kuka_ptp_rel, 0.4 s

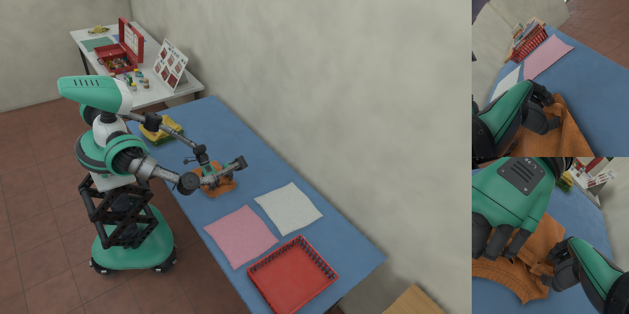R joints 62 41 -54 56 97 -81 -85, 557 -282 42, 0 -6 -100, 1 100 -6, 31, tips 15 23 124, 21 70 125, 4 70 125, -13 70 122, -28 72 109. L joints 68 -13 -84 55 79 -46 -28, 423 -283 41, 0 -8 -100, -4 100 -8, 32, tips 15 -24 124, 21 -70 125, 4 -70 125, -12 -71 122, -27 -72 109. Torso joints 261. Base. Camera -155 -1249 1395, 44 56 -70, 83 -56 7

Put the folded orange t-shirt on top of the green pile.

R: PTP_REL {A1 0.26, A2 -0.26, A3 -0.19, A4 0.22, A5 -0.32, A6 0.04, A7 0.60}
R: GRIP(31.2)
L: PTP_REL {A1 -0.03, A2 0.86, A3 0.09, A4 1.10, A5 -0.01, A6 0.05, A7 0.18}
SET_base({forward 1.1, left -49.2, turn_left 0.01})
